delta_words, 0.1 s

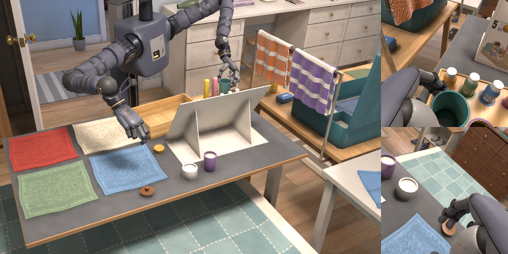R -170 843 1258, 13 99 7, 72 -5 -69, 45, tips 15 17 124, 24 77 125, 6 77 126, -10 40 66, -22 39 60. L 208 902 1871, -36 77 -53, -91 -15 39, 53, tips 15 -11 124, 24 -78 126, 6 -80 125, -10 -43 56, -22 -42 50. Base. Camera 1004, 2 53 85, 100 -3 0

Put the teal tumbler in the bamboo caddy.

R right 0 close 1t500500500i500500500m500500500r500500499l500500500 L down 3 away 1 tipaway 0 close 15t503473495i498515497m500513496r500500500l501501501
